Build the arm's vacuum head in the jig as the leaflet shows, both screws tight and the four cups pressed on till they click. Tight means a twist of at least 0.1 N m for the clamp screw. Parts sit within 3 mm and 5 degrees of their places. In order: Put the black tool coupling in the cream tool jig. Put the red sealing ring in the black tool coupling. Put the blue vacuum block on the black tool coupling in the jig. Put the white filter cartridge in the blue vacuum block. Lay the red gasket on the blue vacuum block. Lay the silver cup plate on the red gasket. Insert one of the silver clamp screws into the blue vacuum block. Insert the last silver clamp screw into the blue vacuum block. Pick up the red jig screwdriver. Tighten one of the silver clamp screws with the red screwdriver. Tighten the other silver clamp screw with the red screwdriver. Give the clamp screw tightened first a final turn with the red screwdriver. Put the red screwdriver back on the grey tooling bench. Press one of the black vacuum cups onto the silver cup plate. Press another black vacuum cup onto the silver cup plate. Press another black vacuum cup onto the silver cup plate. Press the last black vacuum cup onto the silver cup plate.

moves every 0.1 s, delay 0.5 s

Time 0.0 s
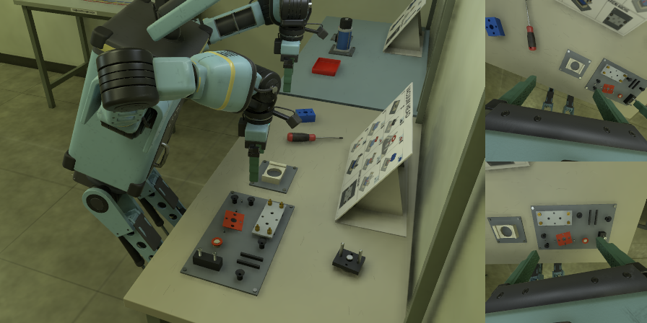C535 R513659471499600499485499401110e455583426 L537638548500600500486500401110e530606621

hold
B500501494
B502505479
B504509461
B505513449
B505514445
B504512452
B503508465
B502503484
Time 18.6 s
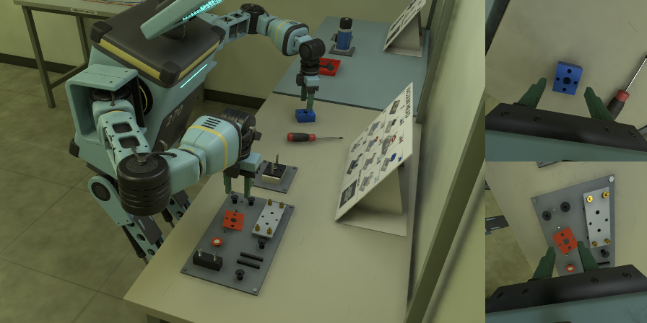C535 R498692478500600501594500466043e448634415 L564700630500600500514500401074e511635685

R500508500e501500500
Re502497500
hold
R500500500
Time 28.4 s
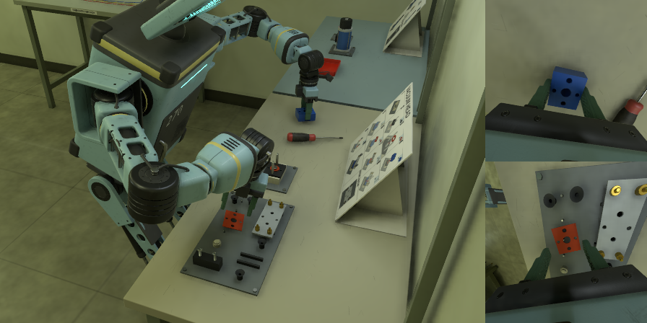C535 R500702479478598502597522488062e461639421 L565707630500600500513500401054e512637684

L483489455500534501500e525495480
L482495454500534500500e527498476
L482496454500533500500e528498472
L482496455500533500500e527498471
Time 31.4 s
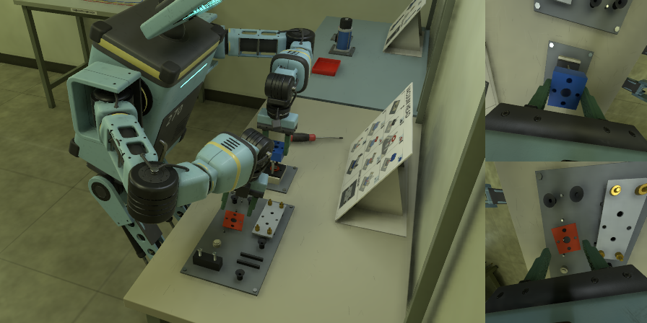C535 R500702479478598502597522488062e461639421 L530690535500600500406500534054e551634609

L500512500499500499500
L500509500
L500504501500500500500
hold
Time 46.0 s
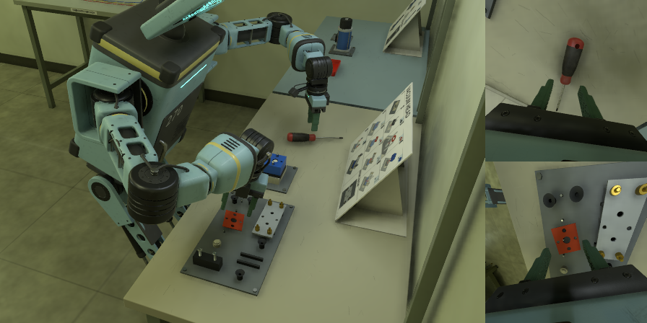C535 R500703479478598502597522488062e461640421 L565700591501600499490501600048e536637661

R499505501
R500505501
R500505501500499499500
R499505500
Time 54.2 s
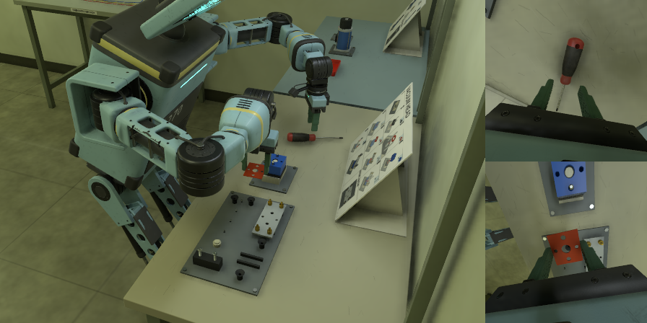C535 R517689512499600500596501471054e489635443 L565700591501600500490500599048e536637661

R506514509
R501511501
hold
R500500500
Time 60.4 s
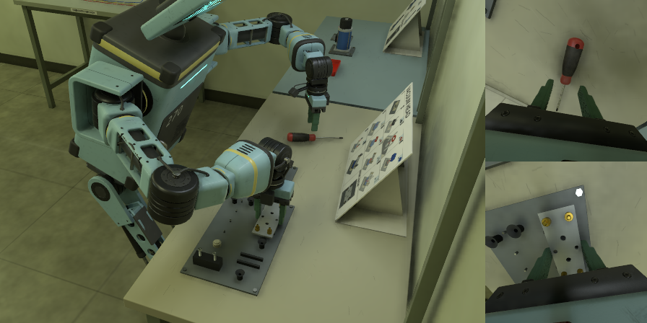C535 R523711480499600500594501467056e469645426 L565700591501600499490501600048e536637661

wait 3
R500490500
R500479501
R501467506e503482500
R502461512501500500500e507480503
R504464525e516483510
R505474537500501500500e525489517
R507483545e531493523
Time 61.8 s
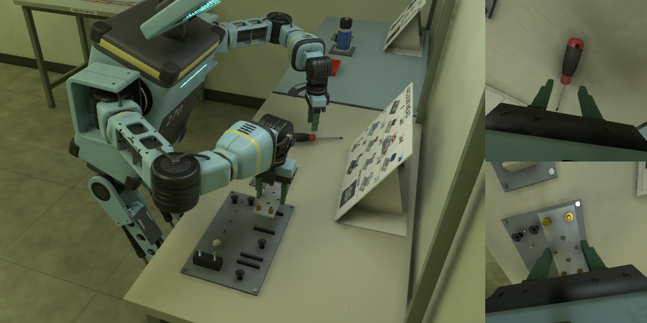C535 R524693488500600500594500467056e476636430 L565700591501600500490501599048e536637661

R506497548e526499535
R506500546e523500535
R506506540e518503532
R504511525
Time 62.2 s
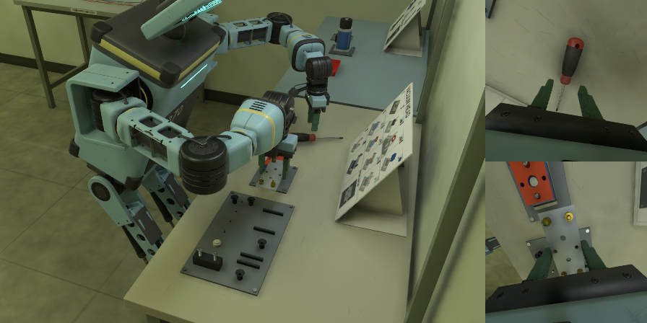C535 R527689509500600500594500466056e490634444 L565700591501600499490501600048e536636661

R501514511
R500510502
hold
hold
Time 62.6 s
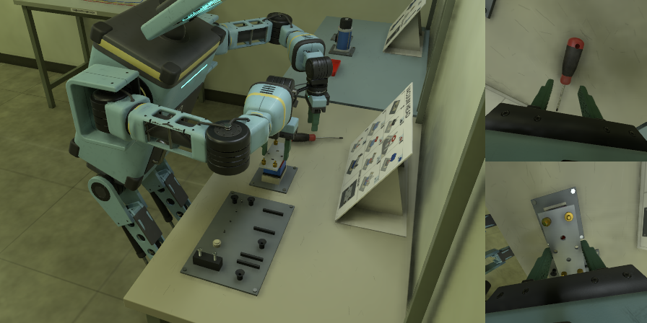C535 R529689529500600500594500465056e500635459 L565700591500600500490501600048e536637661

hold
hold
hold
hold
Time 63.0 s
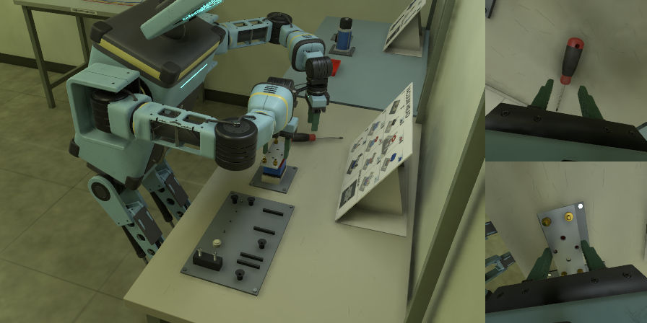C535 R530693534500600500594500465056e501637462 L565700591500600500490501600048e536637661

R500506500501499500500
R500511500
R499511500501499500500
R500507500
R500505499
hold
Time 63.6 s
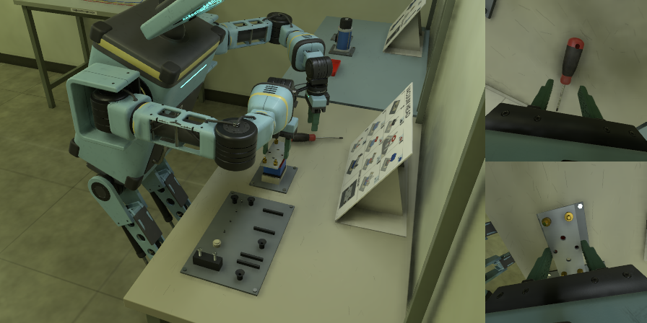C535 R530694534500600501594500466056e500638462 L565700591501600499490501600048e536637661

R500500499
hold
hold
hold
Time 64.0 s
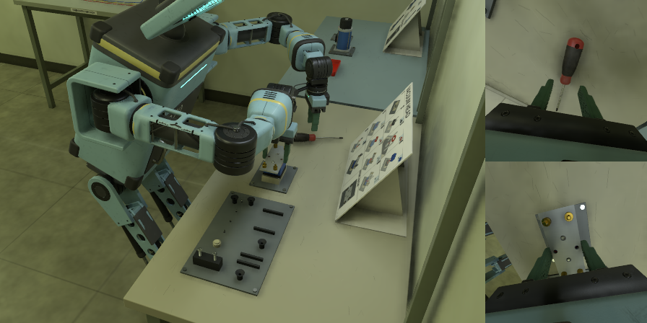C535 R530698534500600502594500467056e500640461 L565700591501600499490501599048e536637661

hold
R500500499499500500515
R500500499499500500512
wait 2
R500497500
R500492500
R500485500
R500478501
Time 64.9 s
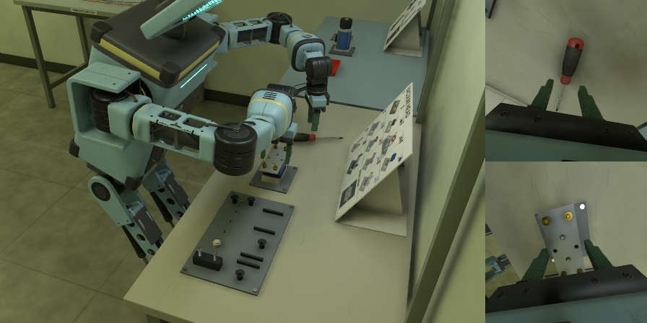C535 R530698534500600501594500467068e500640461 L565700591501600499490501600048e536637661

R495477491
R485482475
R477489462500500500460e478492462
R474496457500500501460e473495459
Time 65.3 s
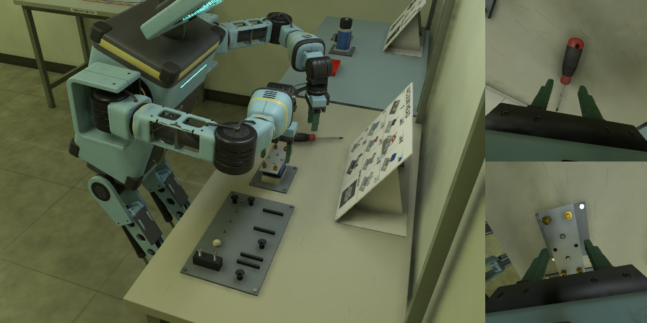C535 R530695534500600501594500467068e500638461 L565700591501600499490501600048e536637661

R474500456500500501464e469498460
R474501456
R474501457499501500500
R473501456
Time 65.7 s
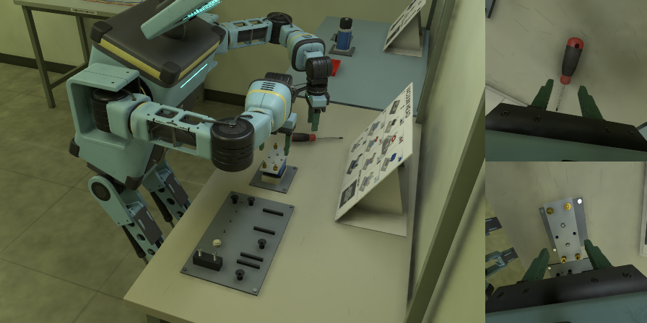C535 R526687527501600501594500467068e495634452 L565700591500600499490501599048e536637661

R474501456
R474501457
R474501457499500500500e451497474
R474501456
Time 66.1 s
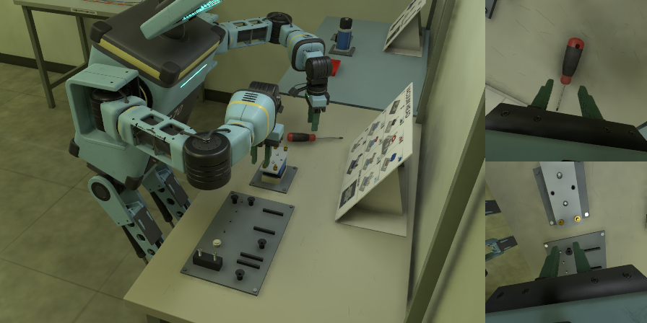C535 R515686508500600501594500467026e481634434 L565700591501600499490501599048e536637661

R474501457499500501500
R474500456
R474501456499500500500
R474502457
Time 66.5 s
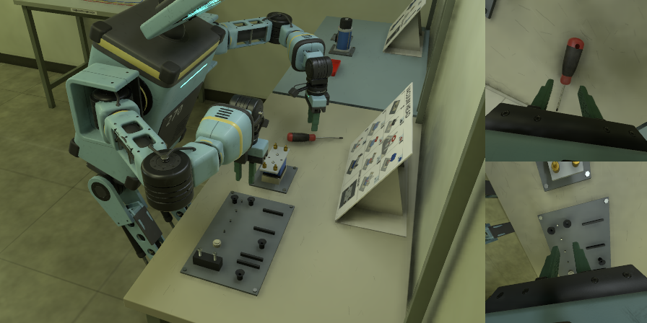C535 R503687488500600501594500466026e460634420 L565700591501600499490501599048e536637661

R475504458
R476508460499501500500
R482513469
R490516483
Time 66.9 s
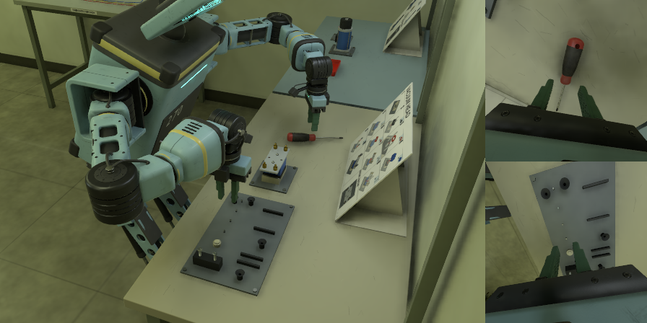C535 R493687469500600500594500466026e435634413 L565700591501600499490501600048e536637661

R496513493
R499506498
R500501500499500500500
hold
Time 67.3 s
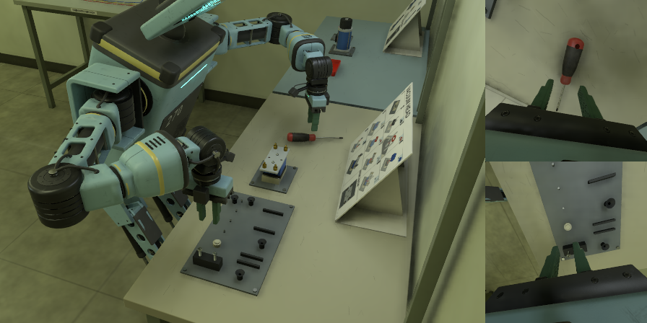C535 R482690451500600500594500465026e413635413 L565700591501600499490501600048e536637661

hold
hold
hold
hold
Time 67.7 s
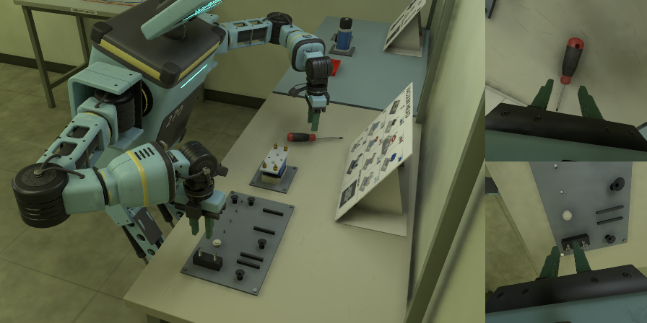C535 R481694448500600500594500465026e411635413 L565700591500600499490501599048e536637661

R498503493
R495506487501500500500
R495513488
R497518491
R498517495
R499511499
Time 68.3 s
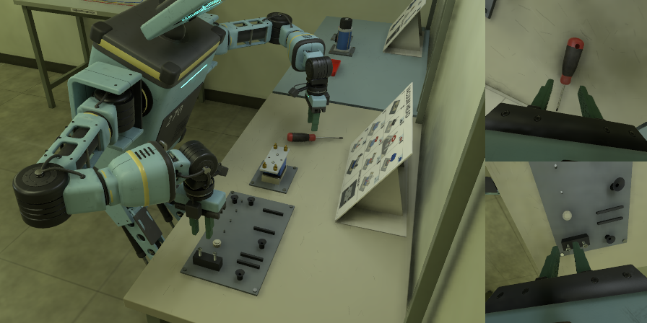C535 R481694448500600499594500465026e411635413 L565700591501600499490501599048e536637661

R500505501
hold
hold
R500500500500500500474
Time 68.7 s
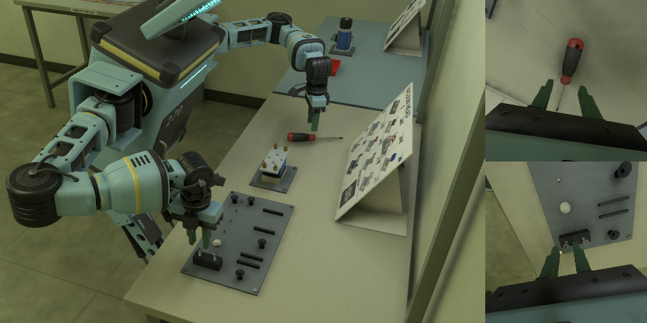C535 R479700443500600500594500465026e408636414 L565700591501600499490501600048e536637661

hold
hold
hold
hold
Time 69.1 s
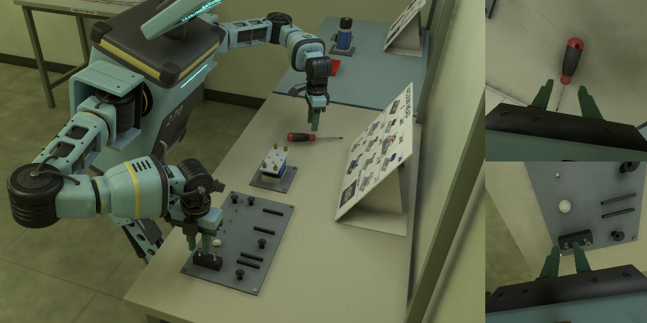C535 R479702443500600500594500465026e408636414 L565700591501600499490501600048e536637661

hold
R500494500
R500486500
R500477500
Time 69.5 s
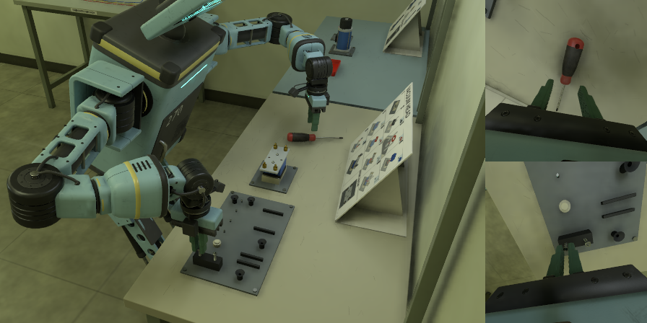C535 R479702443500600500594500465010e408636414 L565700591501600499490501599048e536637661

R501470501
R505462506
R509458514
R517466526e534491494
R524478536
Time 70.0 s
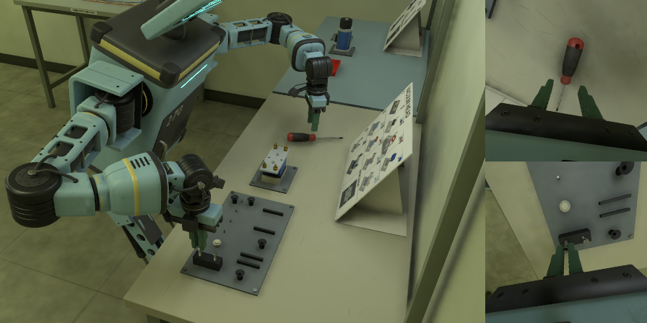C535 R479697443500600500594500465010e407635414 L565700591501600499490501600048e536637661

R528489541
R528497544501499501500
R528500544
R529500545e558495510
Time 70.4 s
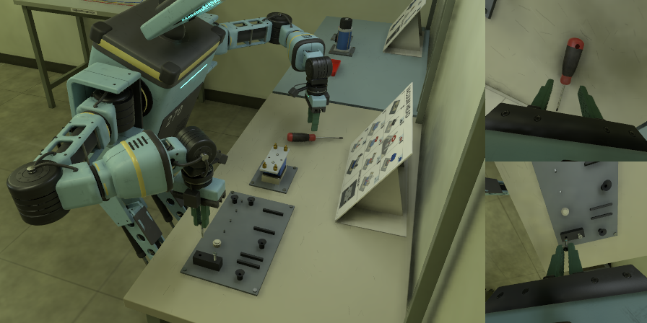C535 R483680449500600500594500465010e415633412 L565700591501600500490501600048e536637661

R529500544e556493515
R528500544
R528500544501500500500
R528500544
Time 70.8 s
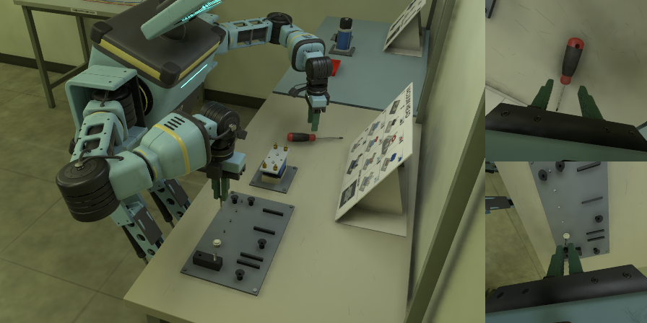C535 R494678468499600500594501466010e440631413 L565700591501600500490500599048e536637661

R528500544
R528500543e543497532
R529500543e540495535
R529500543e537497537
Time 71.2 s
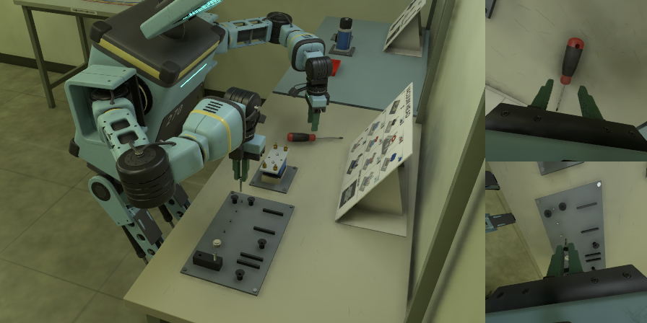C535 R506678488499600500594501466010e465629423 L565700591500600500490500599048e536636661

R528500544e534498540
R528502543e530500540
R527505541e525502539
R524510537e521505536
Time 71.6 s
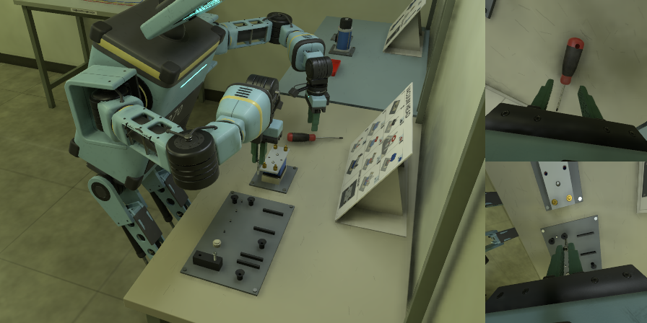C535 R518678507499600500594501466010e484628438 L565700591500600500490500600048e536637661

R515514523
R507516509
R502510501
R500504500
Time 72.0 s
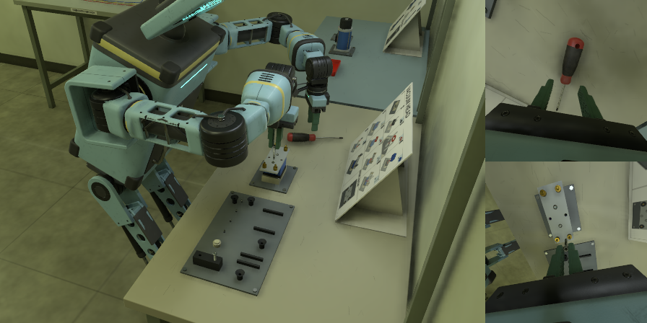C535 R530679526499600499594501466010e498628456 L565700591500600500490500599048e536637661

hold
R500500500
hold
hold
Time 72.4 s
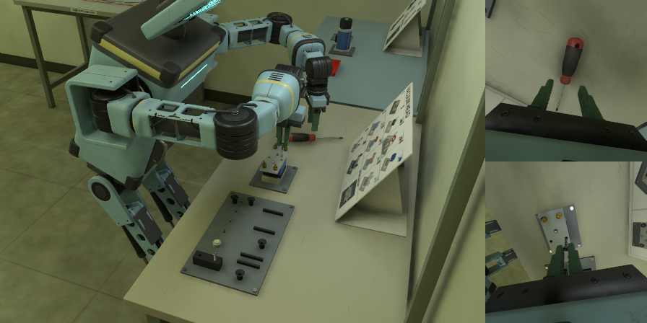C535 R534684533500600500594500466010e501631463 L565700591501600500490501600048e536637661

hold
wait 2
R500502499
R500504499501500500500
R500506499
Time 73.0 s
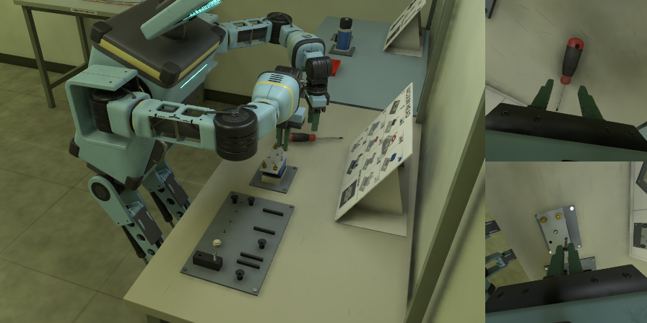C535 R534684533500600500594500466010e501631463 L565700591501600499490501599048e536637661

R500506500
R500506500
R500505500
R500505500
R500506500
R500506500
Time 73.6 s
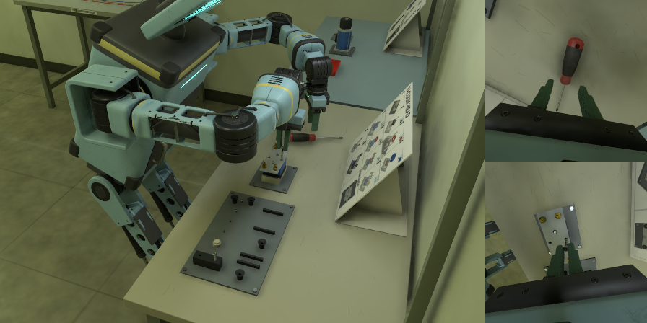C535 R534686532500600501594500466010e501632462 L565700591501600499490501599048e536637661

R500506500
R500506500
R500506500
R500505500
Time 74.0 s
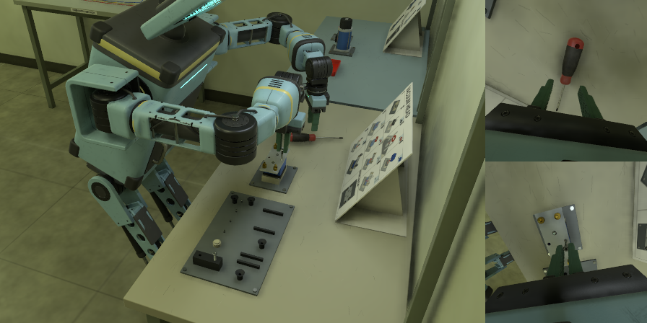C535 R534689532500600501594500466010e501634462 L565700591501600499490501599048e536637661

R500505500
R500506500
R500506500
R500506500
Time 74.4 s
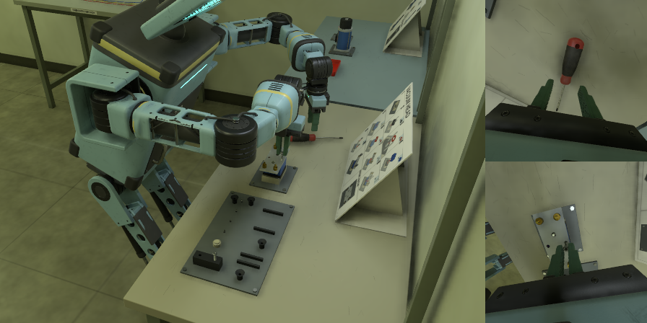C535 R534691532500600501594500466010e501635462 L565700591501600499490501599048e536637661

R500505500
R500505500
R500505500
R500504500
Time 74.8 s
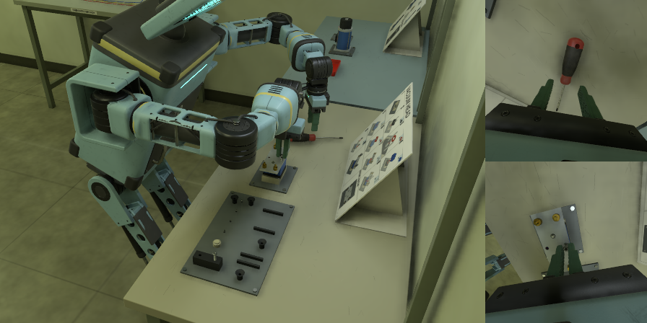C535 R534694532500600501594500466010e501637462 L565700591501600499490501600048e536637661

R500500500
hold
hold
hold
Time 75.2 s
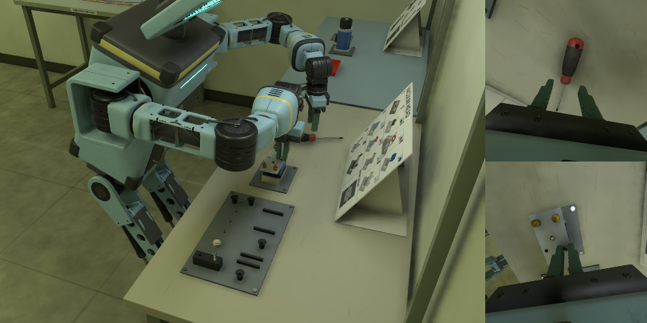C535 R534696533500600501594500466010e501638462 L565700591501600499490501599048e536637661

hold
hold
R500500499500500500515
R500500499500500500509
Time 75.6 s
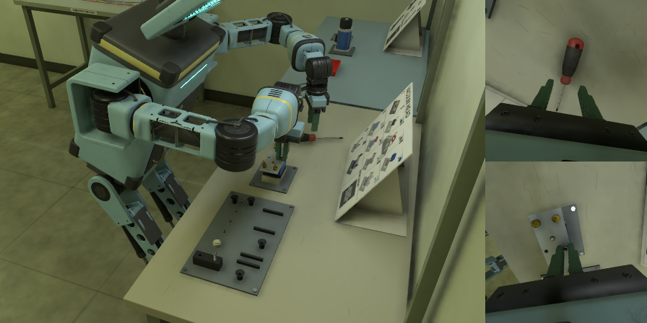C535 R534696533500600501594500466010e501638462 L565700591501600499490501600048e536637661

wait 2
R500495500
R500482500
R497475494
R489479478
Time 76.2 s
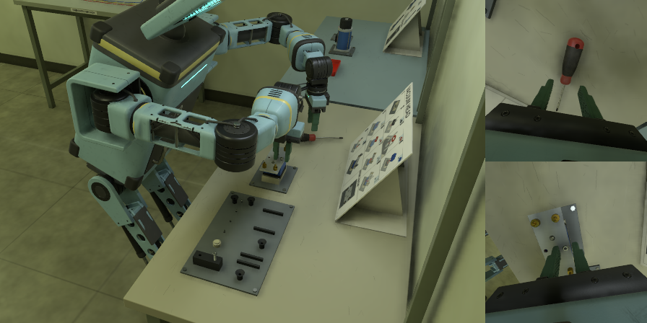C535 R534696532500600501594500466019e501638462 L565700591501600499490501600048e536637661

R481488464
R477494457e475495461
R476499456499500500507e471496460
R476501456e468499462
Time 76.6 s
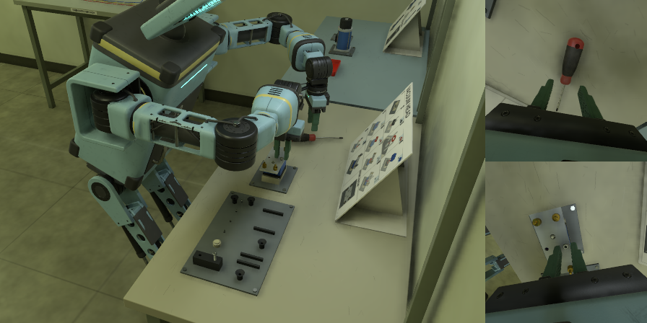C535 R534691532500600501594500466019e500635461 L565700591501600499490501599048e536637661

R476501455e465501463
R476501455e462501465
R476501455e459501468
R476500455e456500471
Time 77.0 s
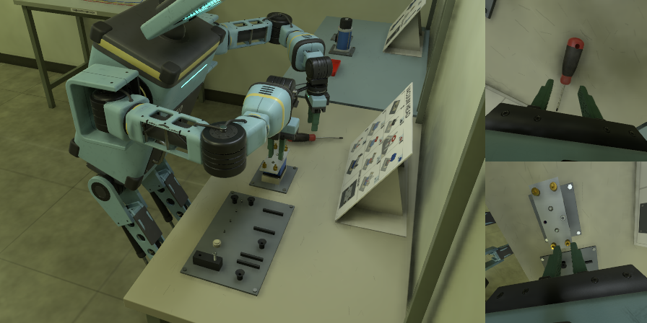C535 R526686516500600501594500466019e490633444 L565700590501600499490501600048e536637661

R476501455e453500473
R476502456499501501500
R476501455
R477501456499500500500
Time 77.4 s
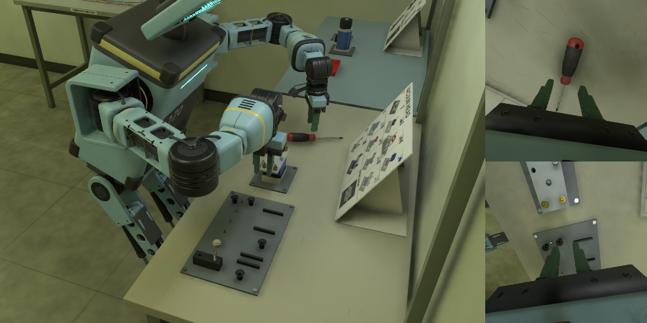C535 R516687496500600500594500466026e474633428 L565700591500600499490501600048e536637661

R477501456
R476501455
R477503456
R478507459499500500500
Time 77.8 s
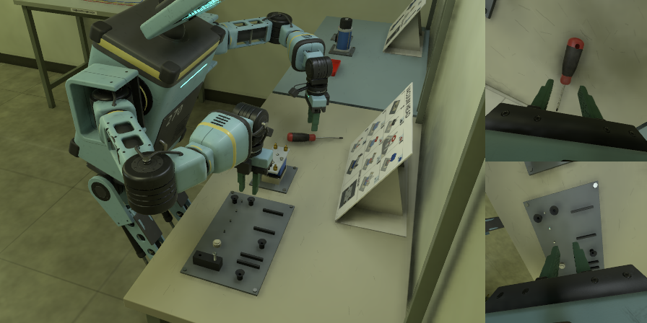C535 R506687477499600500594501465026e453634417 L565700591500600499490501599048e536637661

R482512467
R489515480
R496513491
R499508497
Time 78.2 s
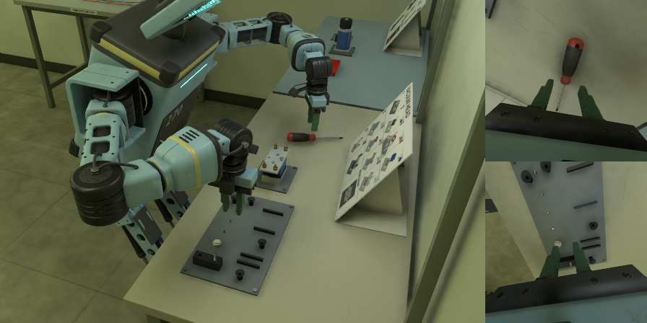C535 R496687457500600500594500466026e430634412 L565700591501600499490501599048e536637661

hold
hold
hold
hold
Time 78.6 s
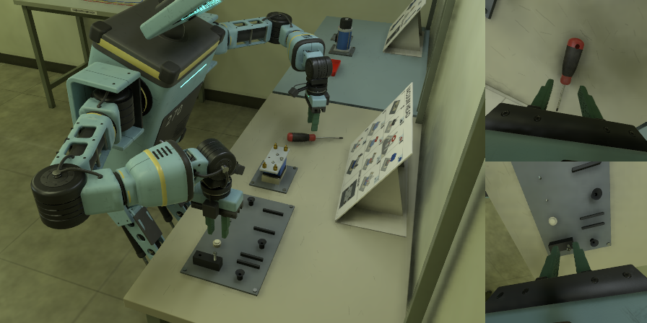C535 R490693445500600500594500466026e420636412 L565700591501600499490501599048e536637661

hold
hold
R498503494
R496507488
R496514488
